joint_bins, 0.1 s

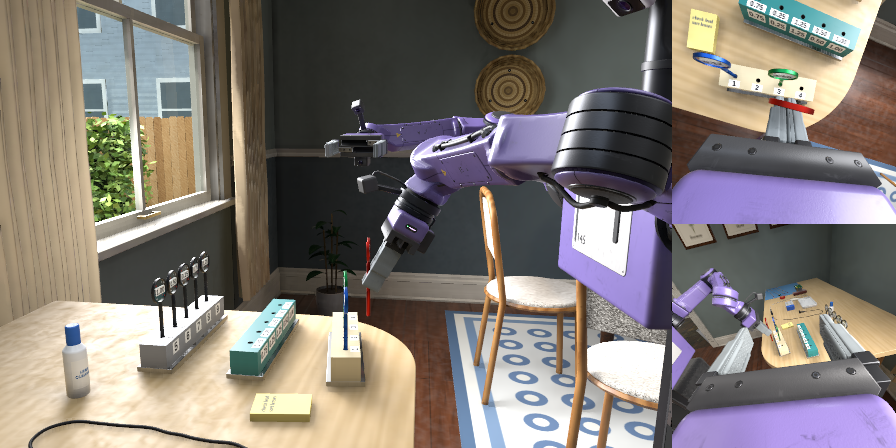R joints 147 64 30 91 40 -74 107, 545 -245 312, 23 97 -7, 97 -23 -1, 94. L joints 115 35 75 115 52 92 56, 510 75 121, 48 2 -88, 3 -100 -1, 4. Torso joints 629. Camera 540 876 364, 4 -98 -19, -100 -4 0

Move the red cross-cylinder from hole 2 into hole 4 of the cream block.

128 128 128 128 128 128 128 255 126 123 128 119 129 126 126 0 128
